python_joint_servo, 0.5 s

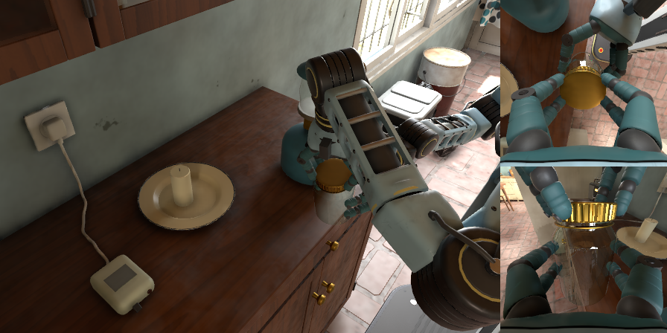R joints 22 -3 -71 95 14 -29 92, 331 301 118, 29 93 -24, 96 -29 6, 71, tips 18 -42 130, 19 45 131, -19 45 131, -19 -42 131. L joints -16 74 29 130 -82 102 -133, 333 321 186, -1 -24 -97, -98 -19 6, 47, tips 20 30 130, 19 -33 131, -19 -34 131, -19 32 130. Torso joints 740. Camera 103 838 661, 49 -58 -65, -76 -65 1
right.servo_j([0.377, -0.061, -1.239, 1.665, 0.251, -0.505, 1.608])
right.gripper.move(0.071)
right.move_thumb(0.018, -0.042, 0.130)
right.move_index(0.019, 0.045, 0.131)
right.move_middle(-0.019, 0.045, 0.131)
right.move_ring(-0.019, -0.042, 0.131)
left.servo_j([-0.281, 1.295, 0.514, 2.261, -1.423, 1.779, -2.313])
left.gripper.move(0.047)
left.move_thumb(0.020, 0.030, 0.130)
left.move_index(0.019, -0.033, 0.131)
left.move_middle(-0.019, -0.034, 0.131)
left.move_ring(-0.019, 0.032, 0.130)
torso.move(0.740)

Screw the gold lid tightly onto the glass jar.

right.servo_j([0.437, 0.001, -1.266, 1.713, 0.363, -0.495, 1.594])
right.gripper.move(0.105)
right.move_thumb(0.018, -0.062, 0.130)
right.move_index(0.019, 0.063, 0.131)
right.move_middle(-0.019, 0.062, 0.131)
right.move_ring(-0.019, -0.061, 0.131)
left.servo_j([-0.281, 1.296, 0.511, 2.267, -1.422, 1.782, -2.360])
left.gripper.move(0.032)
left.move_thumb(0.018, -0.010, 0.112)
left.move_index(0.021, 0.026, 0.089)
left.move_middle(-0.017, 0.026, 0.091)
left.move_ring(-0.017, -0.025, 0.089)
